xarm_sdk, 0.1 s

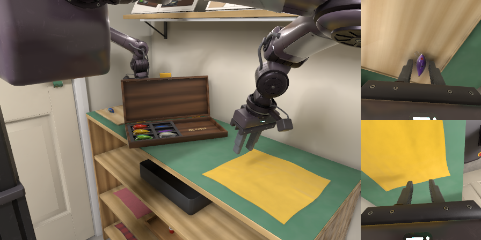R 429 -249 890, 9 28 -96, -95 32 0, 34. L 570 368 821, 3 -11 -99, 97 24 0, 35. Base. Camera -128 -548 1202, 67 65 -36, 70 -71 1
right.set_servo_cartesian([428.5, -249.3, 890.3, 179.9, 17.1, -108.6])
right.set_gripper_position(265)
left.set_servo_cartesian([569.9, 368.1, 821.1, 179.9, 6.2, 104.0])
left.set_gripper_position(267)
base.move(0.0, 0.0, 0.0)

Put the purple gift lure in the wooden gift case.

right.set_servo_cartesian([428.3, -249.4, 890.3, 179.9, 17.1, -108.6])
left.set_servo_cartesian([569.2, 367.9, 821.3, 179.9, 5.7, 104.0])
left.set_gripper_position(244)
base.move(0.0, 0.1, 0.0)
